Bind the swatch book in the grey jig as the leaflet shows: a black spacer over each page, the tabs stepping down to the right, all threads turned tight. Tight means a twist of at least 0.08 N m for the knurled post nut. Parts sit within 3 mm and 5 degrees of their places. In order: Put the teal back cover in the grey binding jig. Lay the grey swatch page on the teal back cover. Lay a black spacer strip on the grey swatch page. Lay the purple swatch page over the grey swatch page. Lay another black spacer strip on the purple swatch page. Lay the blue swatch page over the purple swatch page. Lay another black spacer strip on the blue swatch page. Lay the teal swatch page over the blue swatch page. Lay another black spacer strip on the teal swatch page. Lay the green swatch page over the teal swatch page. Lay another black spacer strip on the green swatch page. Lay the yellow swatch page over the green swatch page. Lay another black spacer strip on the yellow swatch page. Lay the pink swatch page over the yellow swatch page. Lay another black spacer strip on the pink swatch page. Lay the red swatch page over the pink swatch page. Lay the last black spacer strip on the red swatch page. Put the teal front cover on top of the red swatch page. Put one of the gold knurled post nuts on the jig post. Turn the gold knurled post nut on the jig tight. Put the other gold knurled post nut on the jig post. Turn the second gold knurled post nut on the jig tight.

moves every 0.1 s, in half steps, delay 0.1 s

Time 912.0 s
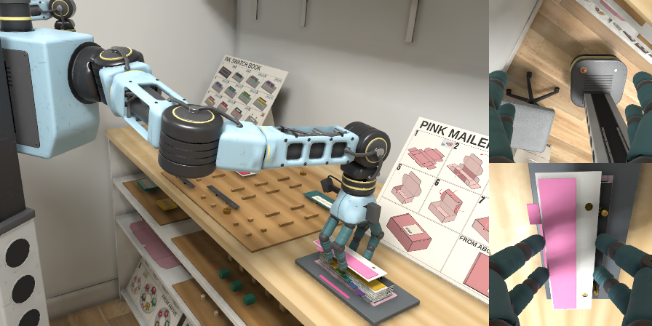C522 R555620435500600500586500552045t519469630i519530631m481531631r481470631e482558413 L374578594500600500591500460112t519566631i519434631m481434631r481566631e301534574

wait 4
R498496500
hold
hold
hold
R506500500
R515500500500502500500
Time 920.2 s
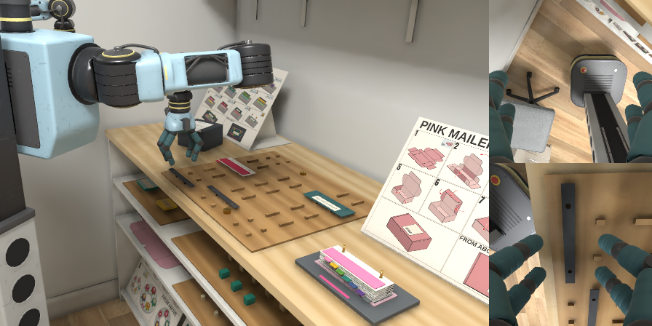C522 R461619554500600499586500552044t519471631i519531631m481531631r481469631e506544497 L374578594500600500591500460112t519566631i519434631m481434631r481566631e301534574

R502528491t500503500i500495499m500495499r500505499
R502530491t500510497i500484495m500483495r500516495
R502530491t500503500i500495499m500495499r500505499
R502530493t500510497i500485495m500485495r500515495
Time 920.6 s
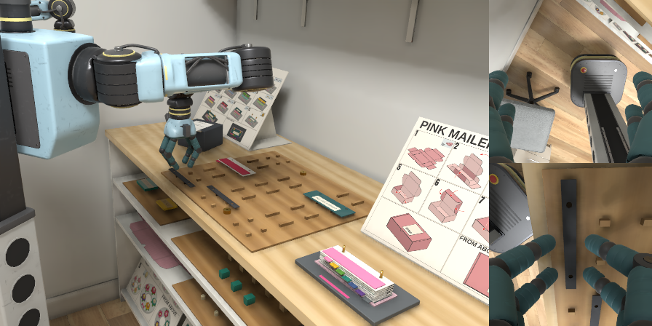C522 R461623553500600499586500552020t519481629i519518629m481517629r481482629e507545496 L374578594500600500591500460112t519566631i519434631m481434631r481566631e301534574

R502530491t500501501i500499501m500499501r500501501
R502530493t500496502i500506503m500506503r500494503
R501528496t500494502m500509503
R501528496m500507502
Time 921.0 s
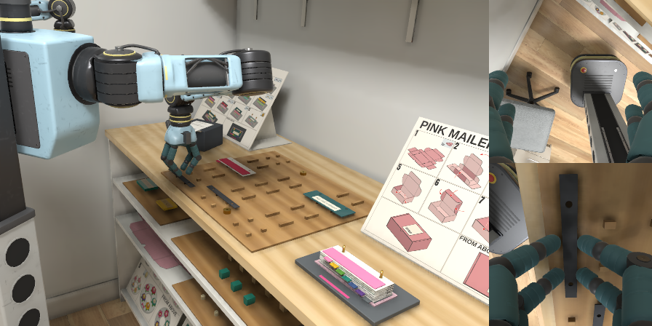C522 R461628553500600499586500552018t519482631i519516630m481516630r481484630e507547496 L374578594500600500591500460112t519566631i519434631m481434631r481566631e301534574

R499524496
R500518498i500501500r500499500
hold
R500504498
